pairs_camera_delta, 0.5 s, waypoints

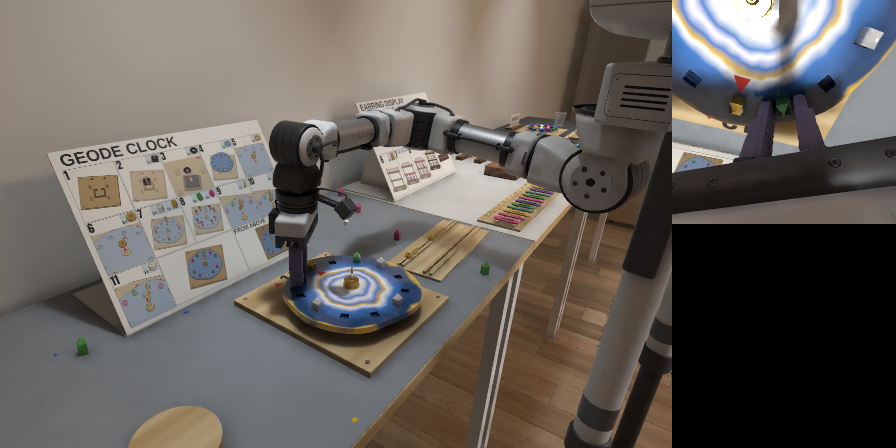R -64 85 751, -2 92 39, -14 38 -91, 22. Base. Camera 426, 1 -92 -38

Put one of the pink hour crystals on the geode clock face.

position x=+9 y=-67 z=+55 rotation rx=+0.2 ry=-24.8 rz=-10.3 grip=+6 | base forward=+0 left=+0 turn_left=+0.0
